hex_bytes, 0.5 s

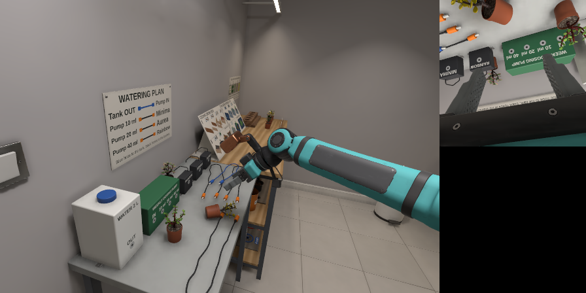R 67 381 678, -64 73 25, -37 0 -93, 76. Camera 1420, 2 35 94, 100 -6 0

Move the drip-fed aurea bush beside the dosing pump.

81B7A28FFB5EAC0CB44F2
